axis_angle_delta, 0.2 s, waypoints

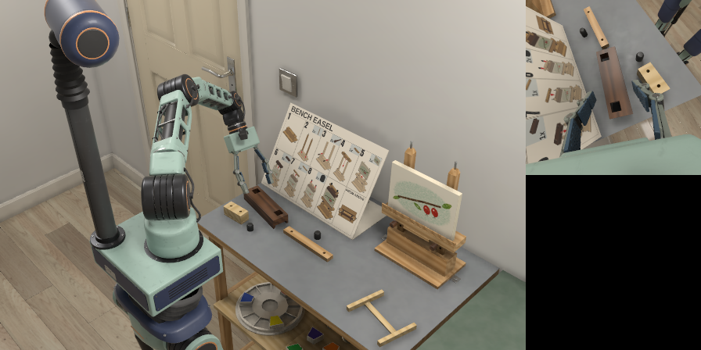R 507 226 83, -11 -56 -82, -98 20 0, 82. Base. Camera -600 -1084 1350, 53 61 -58, 74 -68 -4

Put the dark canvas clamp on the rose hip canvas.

position: -0.4 -1.7 -2.4
base: 0.0 0.0 0.0
